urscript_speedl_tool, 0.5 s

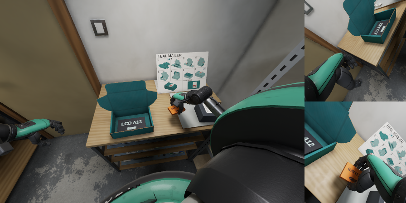R 146 482 396, 0 100 0, -39 0 92, 51, tips 16 11 124, 21 77 126, 4 78 126, -12 78 122, -27 74 109. L -429 457 201, 0 100 -1, -36 -1 -93, 44, tips 15 -17 125, 22 -76 126, 4 -76 125, -13 -77 121, -28 -79 109. Base. Head -29 46. Camera 1419, 1 73 68, 100 -1 0

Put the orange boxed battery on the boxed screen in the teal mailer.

speedl(in_tool([0.154, 0.023, 0.003, -0.01, 0.00, -0.70]), a=5) # right
rq_move(157) # right
set_thumb([0.000, 0.000, 0.000]) # right
set_index([0.000, 0.000, 0.000]) # right
set_middle([0.000, 0.000, 0.000]) # right
set_ring([0.000, 0.000, 0.000]) # right
set_little([0.000, 0.000, 0.000]) # right
speedl(in_tool([0.000, 0.000, 0.000, 0.00, 0.00, 0.00]), a=5) # left
rq_move(138) # left
set_thumb([0.000, 0.000, 0.000]) # left
set_index([0.000, 0.000, 0.000]) # left
set_middle([0.000, 0.000, 0.000]) # left
set_ring([0.000, 0.000, 0.000]) # left
set_little([0.000, 0.000, 0.000]) # left
set_base([0.000, 0.000, 0.000])
set_head([0.00, 0.00])
